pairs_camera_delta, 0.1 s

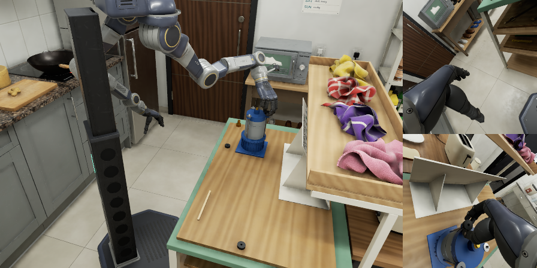R 303 -103 1353, -2 85 53, 43 49 -76, 19, tips 15 30 124, 24 64 125, 6 64 125, -10 42 56, -21 41 51. L -266 -32 1658, -2 85 53, -72 36 -60, 96, tips 15 12 123, 21 -106 124, 4 -106 125, -13 -107 122, -28 -104 102. Base. Camera 1655, 2 -85 -53

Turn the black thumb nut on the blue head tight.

R: position x=+1 y=+0 z=+0 rotation rx=+0.0 ry=-1.7 rz=-1.0 grip=-1 thumb thumb_x=+0 thumb_y=-1 thumb_z=+0 index index_x=+0 index_y=+1 index_z=+0 middle middle_x=+0 middle_y=+1 middle_z=+0 ring ring_x=+1 ring_y=+0 ring_z=+1 little little_x=+0 little_y=-1 little_z=+1 | L: position x=+0 y=+0 z=+0 | base forward=+0 left=+0 turn_left=+0.0
